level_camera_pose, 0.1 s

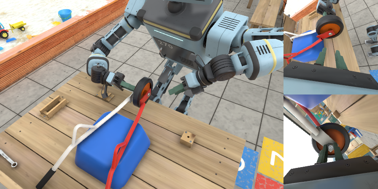R -34 625 673, 87 1 -50, 27 84 47, 20. L 132 562 589, -69 70 18, 66 51 54, 30. Base. Camera 758, 0 70 71, 100 0 0
R491656418587501450527584547020 L533640397431570518566551554030 B500500500

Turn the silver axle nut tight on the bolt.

R491656418587501450527584547007
